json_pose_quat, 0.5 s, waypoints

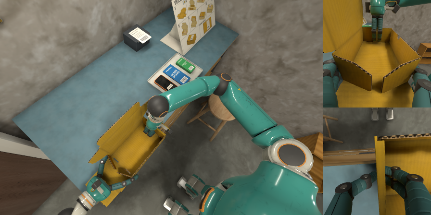R 485 -105 875, -1 1 -100, 1 100 1, 4, tips 0 -6 142, 12 15 144, -12 15 144. L 486 103 880, -2 -96 -27, -100 3 -1, 126, tips 0 77 145, 12 -79 144, -12 -77 144. Base. Camera 385 80 1552, 19 -39 -90, -78 -62 11
{"right": {"position": [0.485, -0.105, 0.875], "rotation": [0.006, -0.005, -1.000, -0.005], "gripper": 0.004, "thumb": [0.000, -0.006, 0.142], "index": [0.012, 0.015, 0.144], "middle": [-0.012, 0.015, 0.144]}, "left": {"position": [0.486, 0.103, 0.880], "rotation": [0.431, 0.555, -0.572, 0.423], "gripper": 0.126, "thumb": [0.000, 0.077, 0.145], "index": [0.012, -0.079, 0.144], "middle": [-0.012, -0.077, 0.144]}, "base": [0.000, 0.000, 0.000]}

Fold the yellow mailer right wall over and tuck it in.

{"right": {"position": [0.485, -0.103, 0.876], "rotation": [0.006, -0.004, -1.000, -0.006], "gripper": 0.000, "thumb": [0.000, 0.005, 0.137], "index": [0.012, 0.008, 0.142], "middle": [-0.012, 0.007, 0.142]}, "left": {"position": [0.487, 0.105, 0.880], "rotation": [0.433, 0.553, -0.575, 0.421], "thumb": [0.000, 0.078, 0.144], "index": [0.012, -0.080, 0.143], "middle": [-0.012, -0.079, 0.144]}}
